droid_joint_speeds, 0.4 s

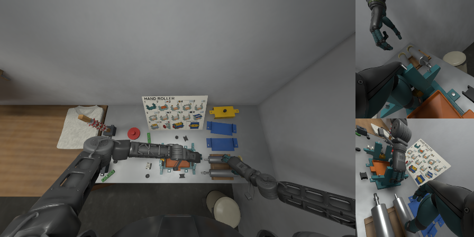R joints 17 92 -89 132 -35 -24 89, 212 -297 968, 1 0 -100, 82 57 0, 64, tips 15 8 125, 24 86 125, 6 86 125, -10 40 66. L joints 46 17 -109 91 50 -27 -10, 249 -102 871, 1 -3 -100, 13 99 -3, 35, tips 15 -22 125, 21 -72 126, 4 -71 125, -13 -72 122. Torso joints 584. Base. Head 0 69. Camera 216 0 1722, 36 0 -93, 0 -100 0

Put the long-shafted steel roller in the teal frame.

[-0.29, -0.38, -0.23, -0.22, -0.34, -0.99, 1.00, 0.33, 0.000, 0.000, 0.000, 0.000, 0.000, 0.000, 0.000, 0.000, 0.000, 0.000, 0.000, 0.000, 0.16, 0.22, 0.16, 0.58, -0.08, -0.37, 0.23, 0.63, 0.000, 0.000, 0.000, 0.000, 0.000, 0.000, 0.000, 0.000, 0.000, 0.000, 0.000, 0.000, 0.000, 0.000, 0.000, 0.000, 0.00, 0.00]
